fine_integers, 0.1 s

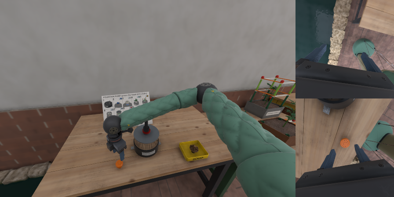R 558 60 107, 0 0 -100, -81 -58 0, 60. L 387 578 342, 0 0 -100, 0 -100 0, 110. Base. Camera 149 -14 640, 88 -19 -44, -21 -98 1
55821,5994,10657,27935,-14326,38,6027,38687,57783,34196,-31402,-3,32,11000,0,0,0

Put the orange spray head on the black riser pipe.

55537,6377,7280,28081,-14077,7,6027,38682,57789,34205,-31395,-4,13,11000,-3,-1,-1
